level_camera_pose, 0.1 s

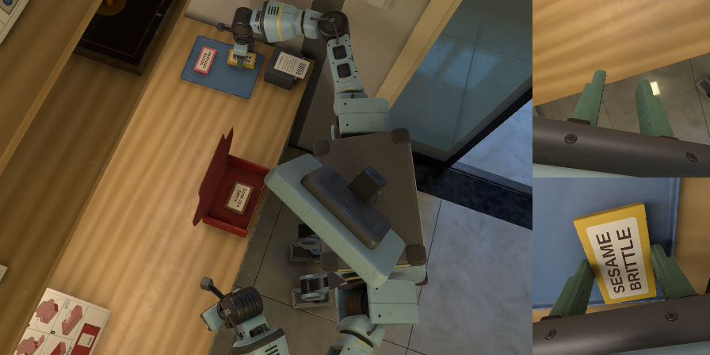R 20 1554 1028, 0 100 0, 17 0 99, 59. L -50 1332 96, -38 93 -1, 75 31 59, 33. Base. Camera 1591, 7 94 34, 100 -7 0
R505888507500600500517500599059 L488833274462593499575531559033 B500500500

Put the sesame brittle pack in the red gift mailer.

R503878506500600500516500599052
